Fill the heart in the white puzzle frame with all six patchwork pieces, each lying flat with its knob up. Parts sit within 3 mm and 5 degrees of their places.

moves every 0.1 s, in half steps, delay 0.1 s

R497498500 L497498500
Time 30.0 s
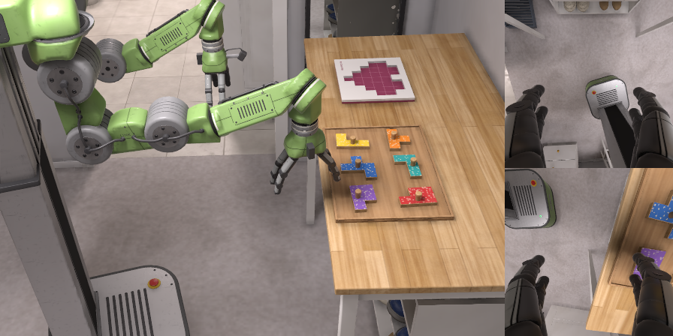C539 R523737525502600504597497523126t518426647i518574647m482574647r482426647e447692521 L468737622504600496494496400126t518574647i518426647m482426647r482574647e395703618

R497494500 L497494500
R497480500e503482500 L497482500e503482500
R497464500e503466500 L497464500e503466500
R497450500e503454500 L497450500e503454500
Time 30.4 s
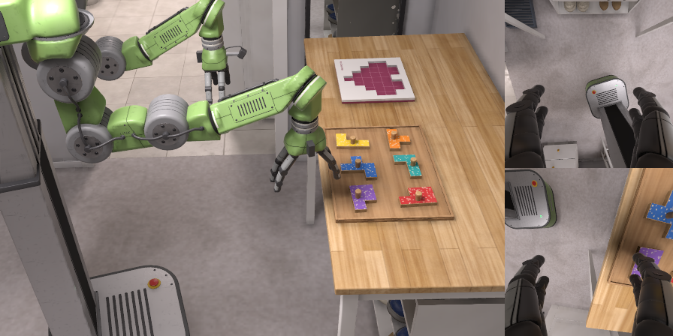C539 R524734525502600504597497523126t518426647i518574647m482574647r482426647e447690521 L468734622503600496494496400126t518574647i518426647m482426647r482574647e395702618

R497446500e503452500 L497448500e503450500
R497450500e503454500 L499452501e503454500
R499456501e503456500 L499456501e503458500
R499458501e503458500 L499458501e503458500
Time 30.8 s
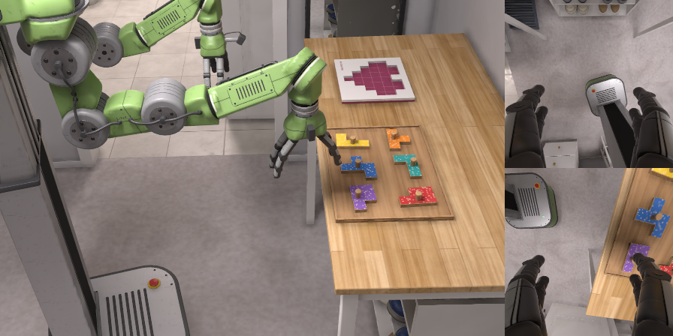C539 R523723525502600504597497523126t518426647i518574647m482574647r482426647e447678521 L468723622503600496494496400126t518574647i518426647m482426647r482574647e395689618

R499462501e501460501 L497462500e500462500
R497472500e499468501 L497474500e500472500
L497488500
hold
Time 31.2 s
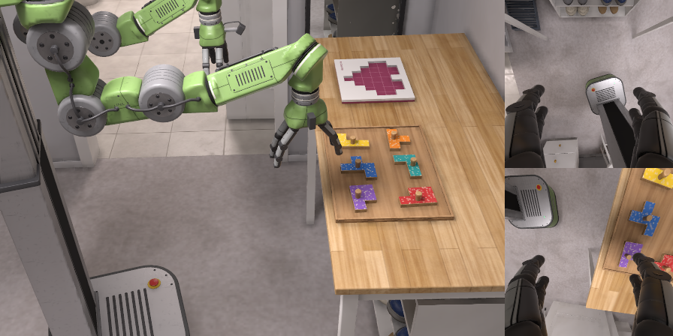C539 R524717525502600504597497523126t518426647i518574647m482574647r482426647e447672521 L468717622503600496494496400126t518574647i518426647m482426647r482574647e395683618

hold
hold
hold
R497498483500504500500 Lt500496500i500504500m500504500r500496500
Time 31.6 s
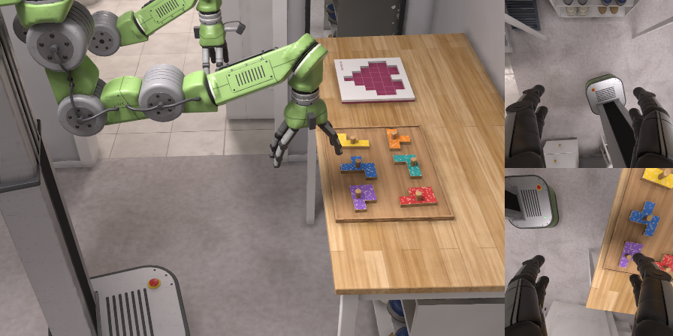C539 R524717525502600504597497523126t518426647i518574647m482574647r482426647e447671521 L468717622503600496494496400126t518574647i518426647m482426647r482574647e395683618

R498498463500508500500 Lt500490500i500510500m500510500r500490500
R496498445500512500500 Lt500488500i500512500m500512500r500488500
R495498432500516500500 Lt500490500i500511500m500511500r500489500
R492498426500518500500 Lt500493500i500511500m500511500r500489500
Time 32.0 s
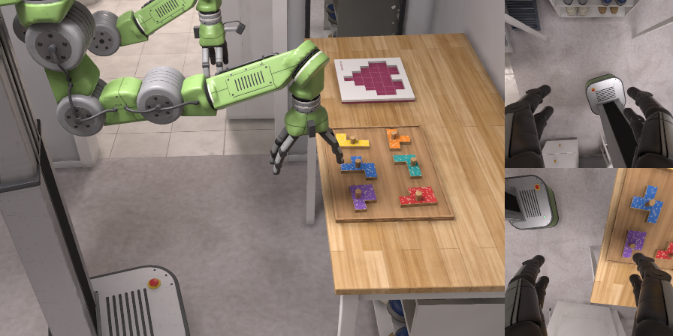C539 R523717514502600504599497514126t518426647i518574647m482574647r482426647e447671517 L468717622503600496494496400107t518562647i518438647m482438647r482562647e395683618

R491498428499518499500 Lt500494500i500511500m500511500r500489500
R488498428499518499500 Lt500495500i500511500m500511500r500489500
R485498428500518500500 Lt500494500i500511500m500511500r500489500
R483498428500518500500 Lt500493500i500511500m500511500r500489500
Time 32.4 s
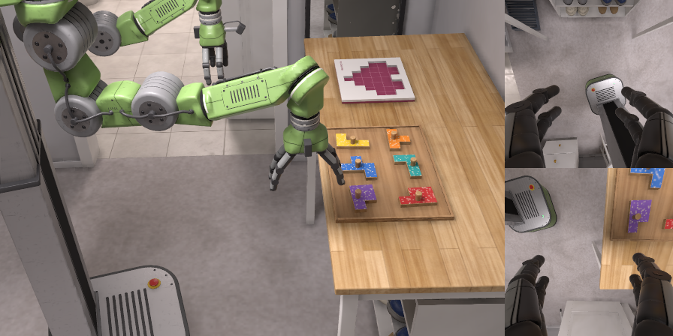C539 R522717500503600504600497502126t518426647i518574647m482574647r482426647e446671513 L468717622503600496494496400090t518555647i518450647m482450647r482550647e395683618

R481498429497516500500 Lt500492500i500511500m500511500r500489500
R478498429497516500500 Lt500492500i500512500m500512500r500488500
R477498430500518500500 Lt500491500i500512500m500512500r500488500
R473498432500518500500 Lt500491500i500512500m500512500r500488500
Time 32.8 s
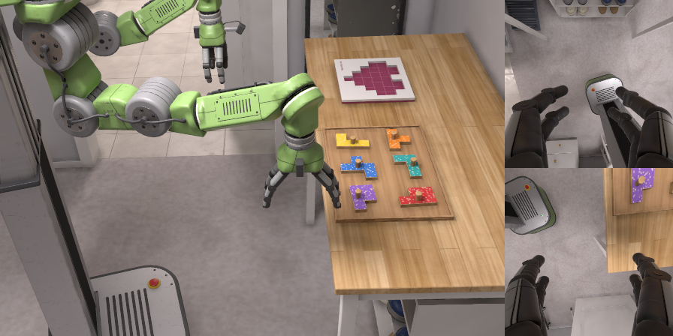C539 R518717484503600503599497489126t518426647i518574647m482574647r482426647e444671507 L468717622503600496494496400067t518546647i518463647m482463647r482537647e395683618

R471498433497518500500 Lt500491500i500505500m500505500r500495500
R468498433497518500500 Lt500488500i500505500m500505500r500495500
R468498436500518500500 Lt500488500
R472498446500514500500 Lt500494498i500512497m500512497r500488497
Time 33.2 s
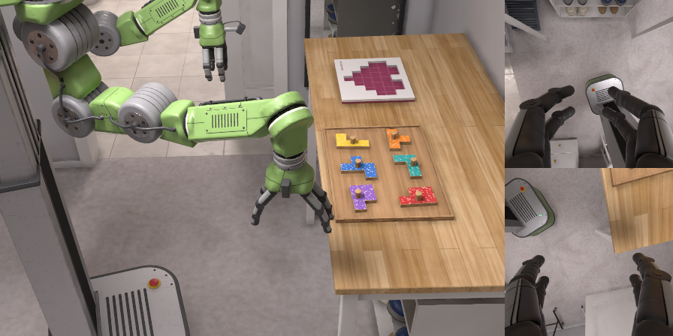C539 R511717467504600503597497474126t518426647i518574647m482574647r482426647e441670500 L468717622503600496494496400043t518531647i518472647m482472647r482528647e395683618

R475498457500512500500 Lt500498500i500502500m500502500r500498500
R481498471500508500500 Lt500498500
R488496481497506500500 Li500496501m500496501r500504501
R492496491
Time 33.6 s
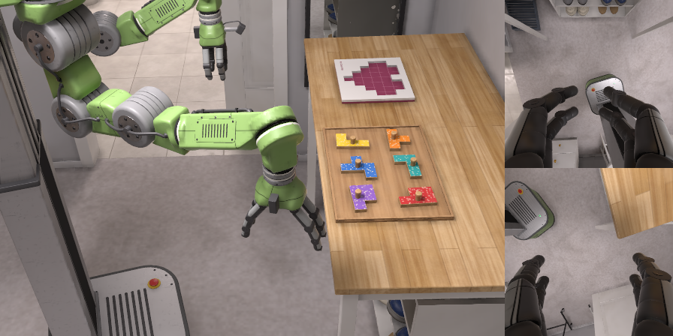C539 R507717460504600502595497468126t518426647i518574647m482574647r482426647e440670497 L468717621503600496494496400036t518527647i518475647m482475647r482525647e395683618

hold
hold
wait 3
R497496503 L494498503
R496496504
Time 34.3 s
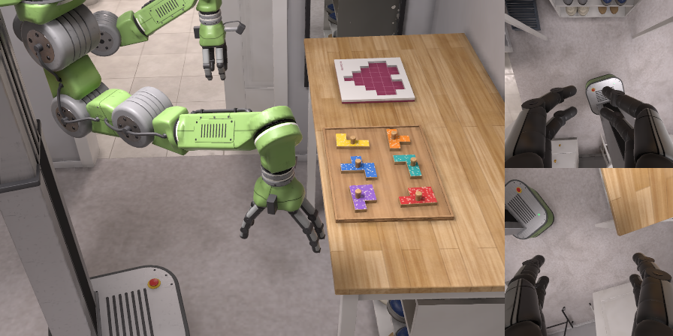C539 R507717459504600502594497467126t518426647i518574647m482574647r482426647e440670497 L468717621503600496494496400037t518527647i518474647m482474647r482526647e395683618

hold
R496498501
hold
hold
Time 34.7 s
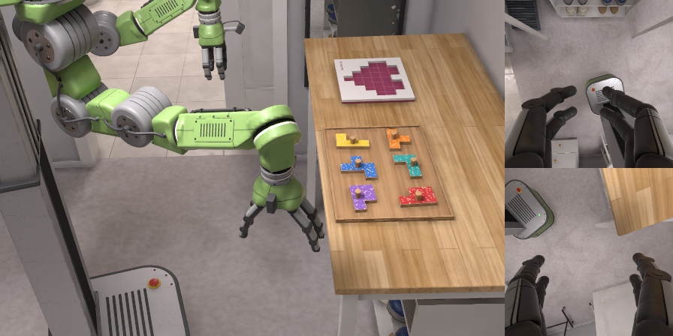C539 R507717460504600501594497467126t518426647i518574647m482574647r482426647e439670498 L468717622503600496494496400037t518527647i518474647m482474647r482526647e394683618

L499500501
L499504504504500501500
L500508506510500502500
L501512507516500502500
L503516509521502502500
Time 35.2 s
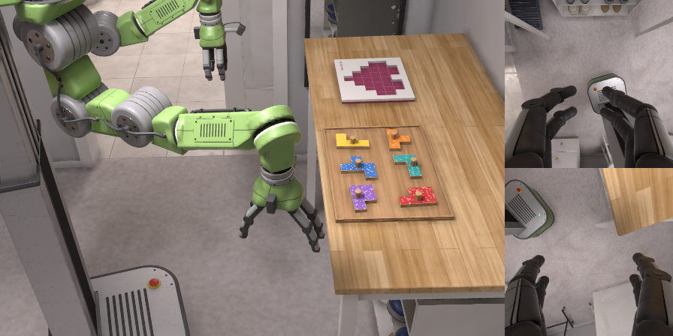C539 R507717459504600501594497467126t518426647i518574647m482574647r482426647e439670498 L469718622503600501494501400037t518527647i518474647m482474647r482526647e395683617

L507520510525502503500e507498490
Re506510497 L513518510531504503500e509494489
L517516512537506500500e510498485
L520514509542508498500e509502483
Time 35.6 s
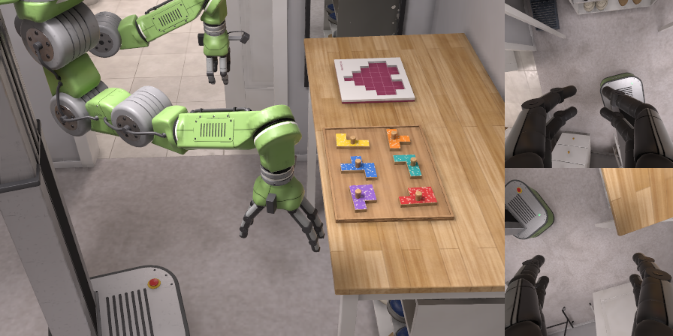C539 R507717460504600502594497467126t518426647i518574647m482574647r482426647e440672497 L471722625500598522491522403037t518526647i518474647m482474647r482526647e397683615

L530506505548512492500e509502480
L537500498551516487500e507504476
L545490486553522482500e507506473
L556480468557528478500e506504469
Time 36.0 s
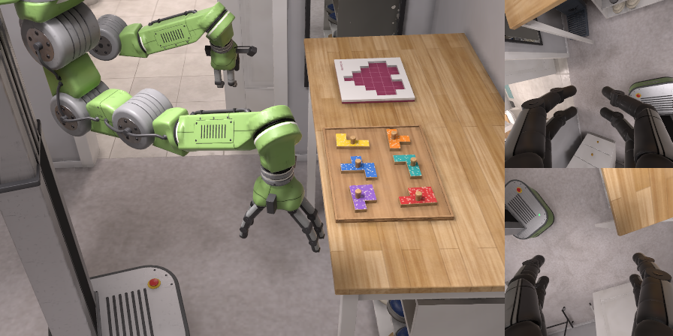C539 R507717460504600502594497467126t518426647i518574647m482574647r482426647e440671498 L477723626507586551486551415037t518526647i518474647m482474647r482526647e398683611

Re501500499 L566466444558536471500e505500465
L570456415556544465500
L569452379553554460500
L564446337552566455500
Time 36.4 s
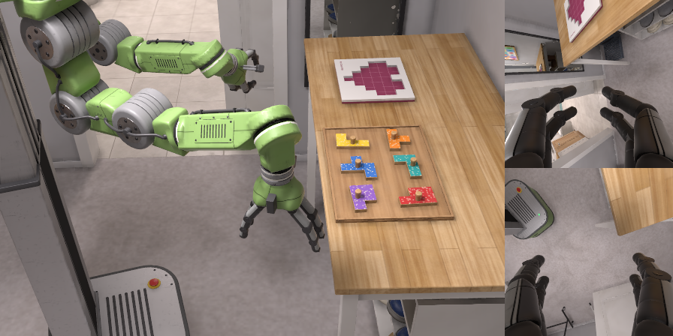C539 R507717459504600501594497467126t518426647i518574647m482574647r482426647e440671498 L492716615538554575482584448037t518526647i518474647m482474647r482526647e400684604

L548448297547578454500
L524462284544586460500
L508496330543580472500
L504538427547566488500
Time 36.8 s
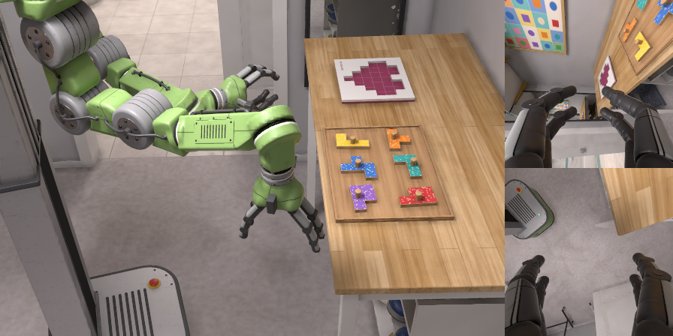C539 R507717459504600502594497467126t518426647i518574647m482574647r482426647e440671498 L505704569588506547497600493037t518526647i518474647m482474647r482526647e396692595

L505574528552546502500
L497594595554532512500
L484588604545530515500
L482560568525532512500
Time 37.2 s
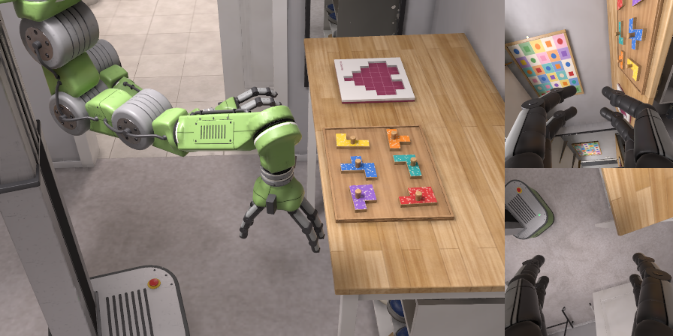C539 R507717460504600502594497467126t518426647i518574647m482574647r482426647e440671498 L506717571598497520498596527037t518526647i518474647m482474647r482526647e388697607

L490526515503536509500
L499502473489542508500
L501494455480544511500
L499492448474544517500
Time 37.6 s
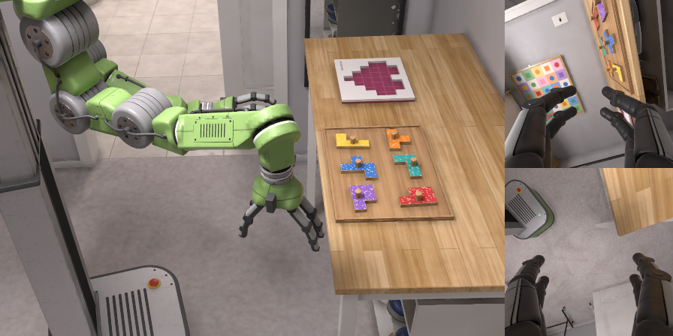C539 R507717459504600502594497467126t518426647i518574647m482574647r482426647e440671497 L505725575599504488500595532037t518526647i518474647m482474647r482526647e377698616

L498496443471544522500
L495498441469542528500
L494502439467540535500e523496492
L492504440467538541500e530498490
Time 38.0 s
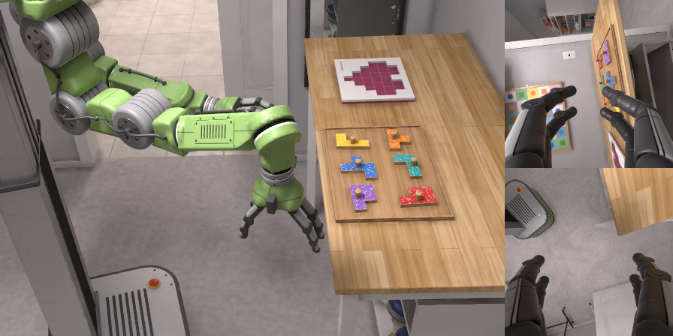C539 R507717459504600502594497467126t518426647i518574647m482574647r482426647e440671498 L504725563591514460491598515037t518526647i518474647m482474647r482526647e378698616

L488506448473534546500e535496491
L484504457477530548500e535492491
L478506469481526549500e537492492
L473506481485524551500e537490495
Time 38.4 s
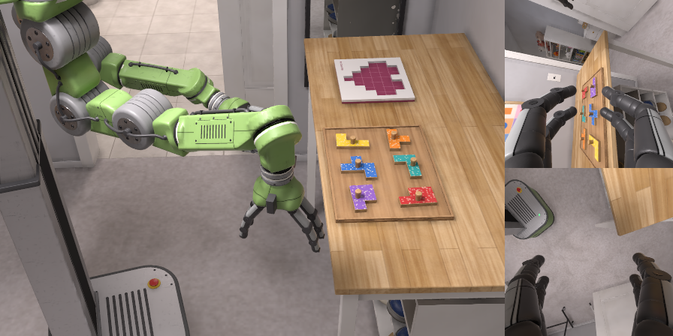C539 R507717459504600502594497467126t518426647i518574647m482574647r482426647e440671497 L501728550568532433457590500037t518526647i518474647m482474647r482526647e386697614

L470506493489520552500e537490495
L467506501494518551500e535490496
L467506509499514548500e535488496
L470506518505510545500e534486498
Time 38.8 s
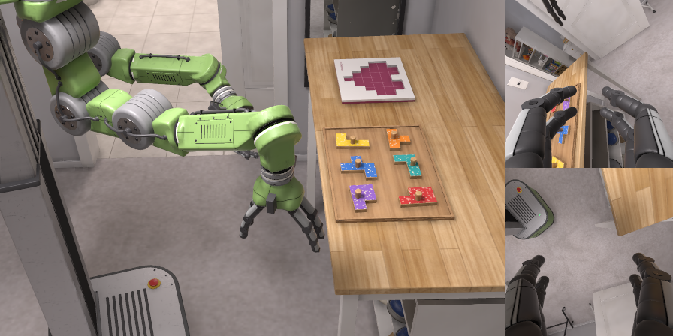C539 R507717460504600501594497467126t518426647i518574647m482574647r482426647e440671498 L493731548542548423427568502037t518526647i518474647m482474647r482526647e392695613

L471506525506508544500e533488499
L471504531511506543500e533488499
L473502535512504538500e531488500
L477502539514502534500e528486500
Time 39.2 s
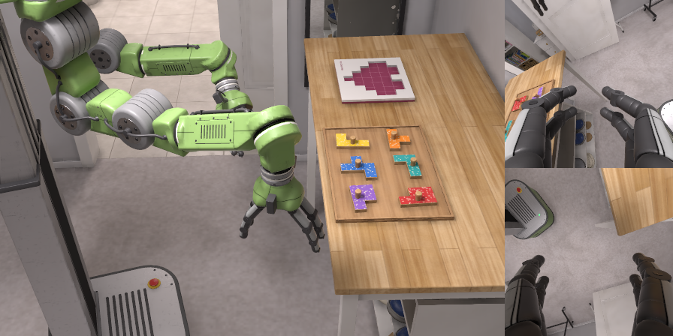C539 R507717459504600502594497467126t518426647i518574647m482574647r482426647e440671498 L486733554521563425410541510037t518526647i518474647m482474647r482526647e397692613

L478502541517500531500e528488500
Re501502499 L481500541517498529500e524488502
L484498541515498524500e521488502
Re501502499 L485498539515498521500e521488502
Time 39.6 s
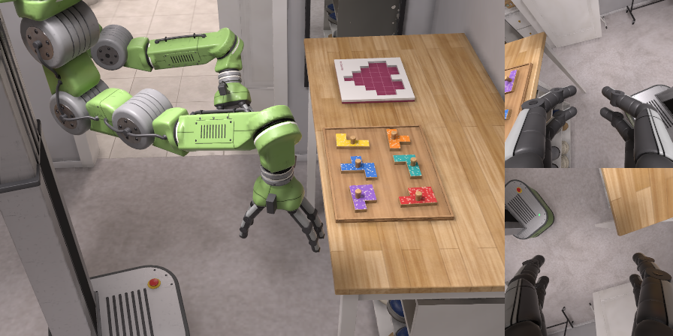C539 R507717459504600502594497467126t518426647i518574647m482574647r482426647e440671498 L482734563506574433403519512037t518526647i518474647m482474647r482526647e401690614

L488498537515498519500e518492502
Re501504499 L491498534514496514500e516492502
L493496530511496511500e513494502
L493498524510498510500
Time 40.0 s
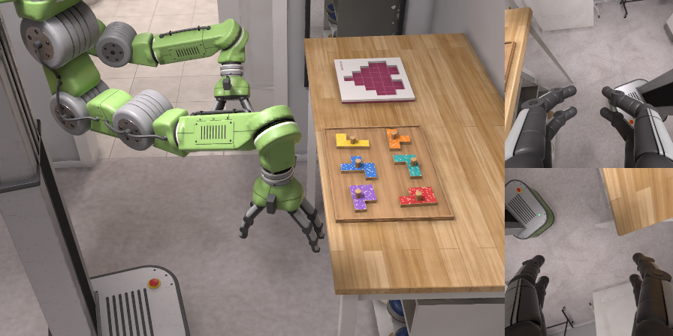C539 R507717459504600502594497467126t518426647i518574647m482574647r482426647e440672497 L480734571498581442401505511037t518526647i518474647m482474647r482526647e404689614

L493498518507498507500
L496498513504500504500
L496498507503500503500
hold
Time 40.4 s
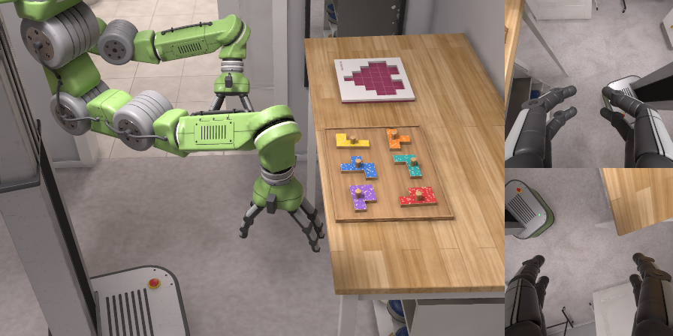C539 R507717459504600502594497467126t518426647i518574647m482574647r482426647e440672497 L479735575495584445401500510037t518526647i518474647m482474647r482526647e405688614

hold
hold
B503500499
B509500496
